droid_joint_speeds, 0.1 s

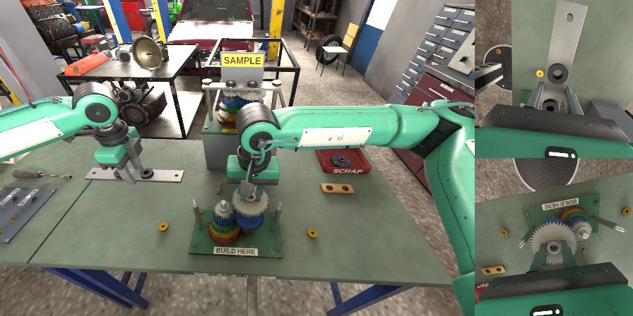R joints 93 27 -86 122 -86 93 -81, 429 -45 197, 0 0 -100, 7 100 0, 28. L joints 91 58 -82 118 94 -97 -34, 505 270 208, 0 0 -100, 100 -7 0, 39. Torso joints 656. Base. Camera 139 -1 602, 73 -3 -68, -3 -100 0

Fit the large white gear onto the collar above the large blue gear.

[-0.04, 0.01, -0.03, 0.03, -0.06, -0.03, 0.01, 1.00, 0.00, 0.00, 0.00, 0.00, 0.00, 0.00, 0.00, 0.73, 0.000, 0.000, 0.000, 0.00]
